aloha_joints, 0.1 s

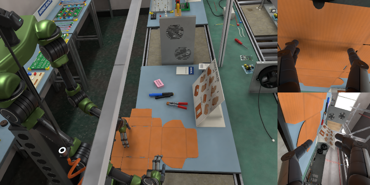R joints 15 33 36 50 -65 -123, 676 -154 91, 22 97 -13, -30 19 94, 60, tips 0 -39 146, 12 38 147, -12 38 147. L joints -35 1 92 -38 -107 -59, 440 65 25, 17 -2 -98, 1 100 -2, 126, tips 0 74 145, 12 -73 147, -12 -73 147. Torso joints 713. Base. Camera 751 -872 1342, -15 71 -69, 99 10 -11
[-0.608, 0.015, 1.612, -0.668, -1.860, -1.026, 1.00, 0.000, 0.074, 0.145, 0.012, -0.073, 0.147, -0.012, -0.073, 0.147, 0.253, 0.577, 0.625, 0.866, -1.126, -2.142, 0.47, 0.000, -0.039, 0.146, 0.012, 0.038, 0.147, -0.012, 0.038, 0.147, 0.713, 0.000, 0.000, 0.000]

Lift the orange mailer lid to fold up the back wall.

[-0.606, 0.020, 1.573, -0.660, -1.833, -1.006, 1.00, 0.000, 0.075, 0.145, 0.012, -0.073, 0.147, -0.012, -0.073, 0.147, 0.252, 0.577, 0.626, 0.864, -1.127, -2.140, 0.48, 0.000, -0.039, 0.146, 0.012, 0.038, 0.147, -0.012, 0.038, 0.147, 0.713, 0.000, 0.000, 0.000]
